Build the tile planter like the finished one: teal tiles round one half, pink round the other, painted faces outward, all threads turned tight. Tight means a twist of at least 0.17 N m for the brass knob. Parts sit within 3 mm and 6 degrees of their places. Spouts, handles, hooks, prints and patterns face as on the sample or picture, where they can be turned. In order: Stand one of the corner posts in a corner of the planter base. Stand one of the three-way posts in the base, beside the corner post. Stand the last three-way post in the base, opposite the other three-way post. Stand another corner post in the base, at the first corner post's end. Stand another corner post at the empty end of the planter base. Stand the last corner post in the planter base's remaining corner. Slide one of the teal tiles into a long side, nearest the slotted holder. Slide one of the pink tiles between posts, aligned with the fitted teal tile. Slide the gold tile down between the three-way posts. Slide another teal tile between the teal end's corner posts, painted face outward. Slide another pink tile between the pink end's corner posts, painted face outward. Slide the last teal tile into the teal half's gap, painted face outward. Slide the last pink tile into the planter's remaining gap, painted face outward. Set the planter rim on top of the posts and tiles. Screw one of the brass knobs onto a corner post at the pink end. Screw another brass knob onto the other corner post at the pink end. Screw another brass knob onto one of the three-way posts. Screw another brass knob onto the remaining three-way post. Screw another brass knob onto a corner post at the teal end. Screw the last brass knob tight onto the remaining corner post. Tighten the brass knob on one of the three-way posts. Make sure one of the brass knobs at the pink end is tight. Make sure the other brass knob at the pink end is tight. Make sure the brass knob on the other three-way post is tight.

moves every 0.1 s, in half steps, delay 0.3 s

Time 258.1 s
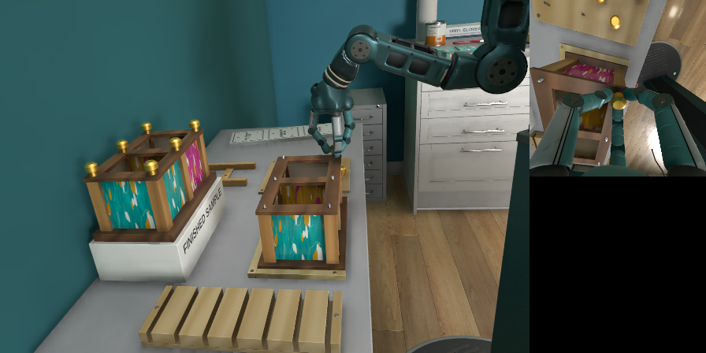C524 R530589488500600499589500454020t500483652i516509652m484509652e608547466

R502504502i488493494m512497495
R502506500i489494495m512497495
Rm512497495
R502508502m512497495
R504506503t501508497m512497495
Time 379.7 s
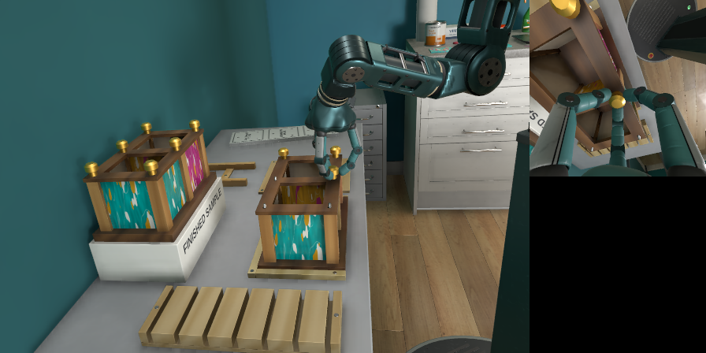C524 R525589457500600500536500407021t500480651i516509650m484509651e593545460

R502500500500382500500t500506498i492496497m509495496
R498500502500398502500t500515494i482490491m520489489
R498500500500476502500t500521489i475486484m526485482
R498498500500560502500t500519490i477487485
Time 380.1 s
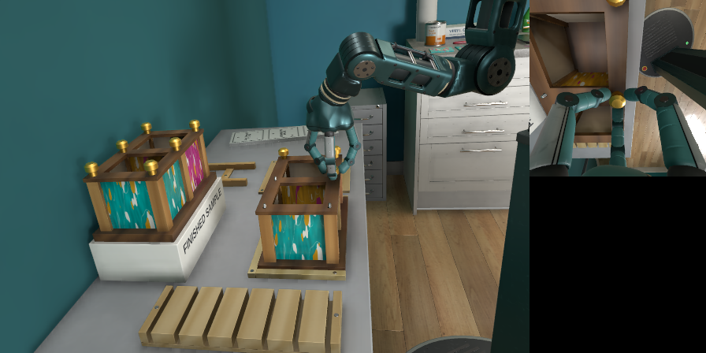C524 R525589457501600500581499442024t500478651i517510650m483510651e601546463

R498498500500606500500i479488486m524486483
R498498500500618500500t500512494i486492492m517490490
R498498500500618500500t500504498i495497497m506497497
R498498502500602502500t500499500i501500500m499500500
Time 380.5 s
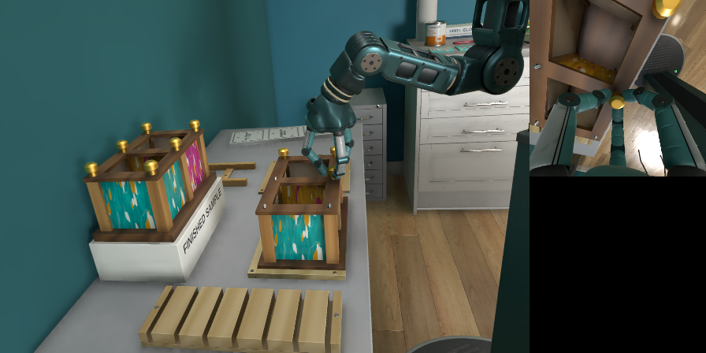C524 R525589457501600500592500461019t500481651i514508650m485509650e603547464

R500498502500524500500t500499500
R500500502500440498500t500499500i500500499m499500500
R502500500500394498500
R502500500500384500500t500497501i504502502m500500501
